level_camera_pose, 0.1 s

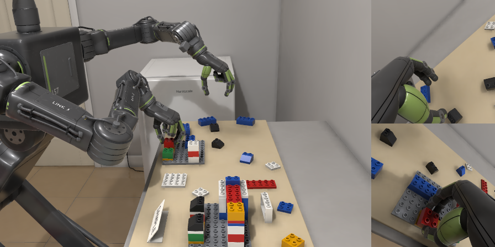R -75 459 1034, 0 100 2, 100 0 -9, 26, tips 14 25 124, 25 65 126, 6 67 125, -10 42 56, -22 42 51. L 90 341 1153, 1 100 0, -98 1 20, 52, tips 15 -13 124, 24 -80 125, 6 -80 126, -10 -40 66, -21 -39 59. Base. Camera 1312, -2 36 93, 100 5 0
R481615509500600502600500491026t500500500i500500500m500500500r500500500l500500500 L523585538501600500402501520052t500500500i500500500m500500500r500500500l500500500 B500500500

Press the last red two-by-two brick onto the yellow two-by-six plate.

R482615508501600504599499490011t505526492i498486495m499488495 Li500499500l500500499
